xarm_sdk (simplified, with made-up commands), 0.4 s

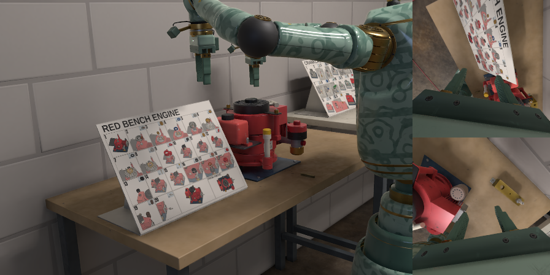R 623 -103 1030, -1 0 -100, 70 -72 0, 60. L 470 403 1111, 0 0 -100, 79 -61 0, 64. Base. Camera -346 1426 1263, 61 -76 -24, -79 -61 -5
right.set_servo_cartesian([622.6, -103.2, 1029.9, -179.7, 0.2, 44.1])
right.set_gripper_position(463)
left.set_servo_cartesian([469.9, 403.1, 1111.4, 179.7, 0.0, 52.1])
left.set_gripper_position(495)
base.move(0.0, 0.0, 0.0)

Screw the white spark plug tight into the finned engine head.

right.set_servo_cartesian([622.4, -103.1, 1030.0, -179.7, 0.2, 44.1])
left.set_servo_cartesian([469.8, 403.1, 1111.5, 179.8, 0.0, 52.1])
base.move(14.9, -91.6, 3.9)
